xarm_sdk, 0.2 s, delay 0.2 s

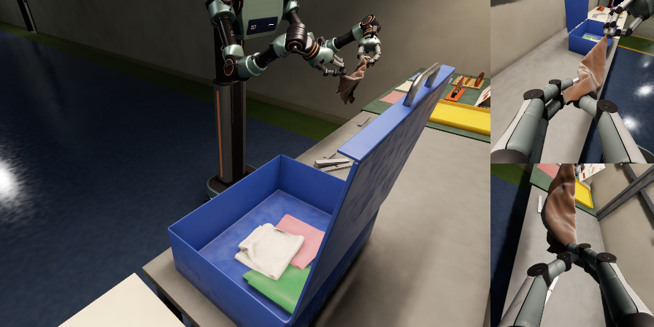R 647 -185 1170, 40 73 -56, 82 -1 57, 0, tips 0 1 144, 12 0 146, -12 7 147. L 656 57 1171, 38 -78 -50, -90 -44 0, 0, tips 0 -1 143, 12 -7 148, -12 -2 146. Base. Camera 1109 -1222 1458, -56 63 -54, 74 67 0
right.set_servo_cartesian([646.7, -184.5, 1170.4, 134.2, -36.6, 121.1])
right.set_gripper_position(0)
right.move_thumb(0.0, 1.3, 144.1)
right.move_index(11.5, -0.4, 145.7)
right.move_middle(-11.5, 7.5, 146.6)
left.set_servo_cartesian([655.8, 56.8, 1171.1, 179.7, -59.9, -63.7])
left.set_gripper_position(0)
left.move_thumb(0.0, -1.5, 143.4)
left.move_index(11.5, -6.6, 147.5)
left.move_middle(-11.5, -2.2, 146.1)
base.move(0.0, 0.0, 0.0)

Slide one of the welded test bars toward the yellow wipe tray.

right.set_servo_cartesian([647.4, -184.1, 1164.4, 134.2, -36.7, 121.2])
right.move_thumb(0.0, 23.8, 128.2)
right.move_index(11.5, -18.9, 134.9)
right.move_middle(-11.5, -11.7, 135.8)
left.set_servo_cartesian([656.0, 56.6, 1165.0, 179.7, -59.9, -63.7])
left.move_thumb(0.0, -28.3, 124.1)
left.move_index(11.5, 19.9, 132.1)
left.move_middle(-11.5, 20.1, 132.4)
base.move(0.1, -0.1, 0.0)
